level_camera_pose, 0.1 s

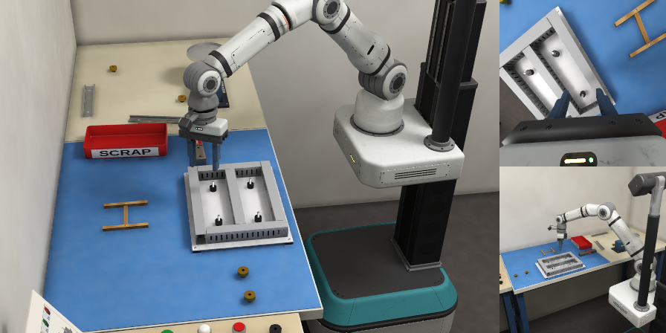R -108 993 1439, 0 99 -10, -94 3 33, 51. Base. Camera 1959, 0 57 82, 100 0 0
R473748610500599490406503533051 B500500500

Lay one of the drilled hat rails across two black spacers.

R468747625500600492414504551051
